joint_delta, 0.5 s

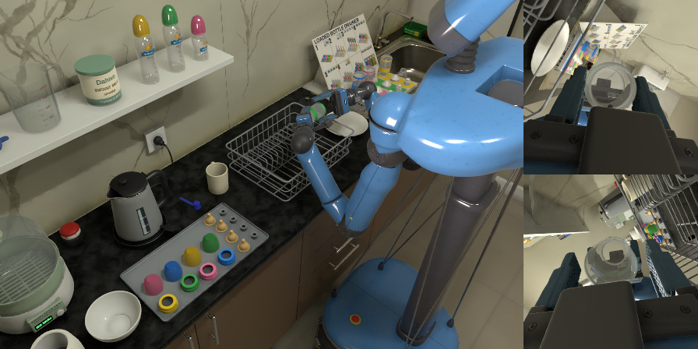R joints 4 8 126 73 -83 64, 503 -37 213, 36 92 -13, -34 0 -94, 80. L joints -1 4 134 57 -77 72, 501 25 215, 53 -82 -19, 34 0 94, 56. Torso joints 590. Base. Camera -331 1143 1152, 52 -54 -66, -73 -69 -1

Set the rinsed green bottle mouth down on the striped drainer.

R500501500500500501467 L500500500500500500488 B500500500
